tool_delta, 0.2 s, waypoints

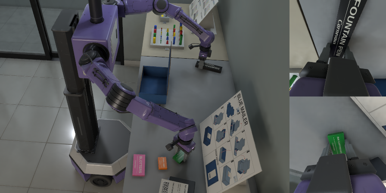R 196 1160 756, 0 100 0, 69 0 -73, 44. L 390 1159 1448, 0 100 0, -30 0 -95, 46. Base. Camera 1175, 1 71 70, 100 -2 0

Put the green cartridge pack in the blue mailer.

R500500465500500500490 L500500467500500500491 B500500500
